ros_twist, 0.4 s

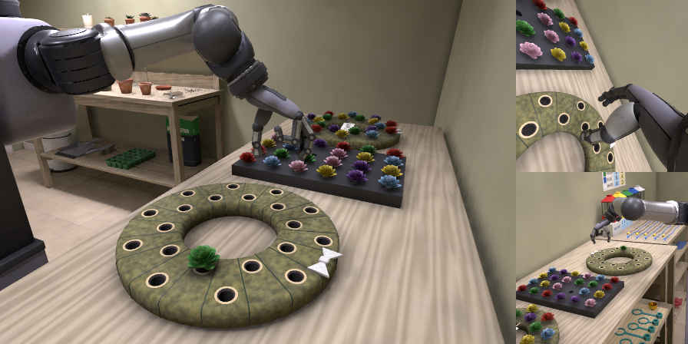R 128 -525 1006, 0 0 -100, 42 -91 0, 59, tips 13 4 104, 20 75 106, 5 75 106, -8 34 55. Base. Camera -339 -690 1177, 84 37 -39, 40 -91 1

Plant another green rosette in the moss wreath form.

twist: {linear: {x: 0.288, y: 0.010, z: -0.014}, angular: {x: -0.01, y: 0.01, z: 0.22}}
gripper: {position: 0.059}
thumb: {thumb_x: 0.000, thumb_y: 0.000, thumb_z: 0.000}
index: {index_x: 0.000, index_y: 0.000, index_z: 0.000}
middle: {middle_x: 0.000, middle_y: 0.000, middle_z: 0.000}
ring: {ring_x: 0.000, ring_y: 0.000, ring_z: 0.000}
cmd_vel: {linear: {x: 0.000, y: 0.000}, angular: {z: 0.000}}
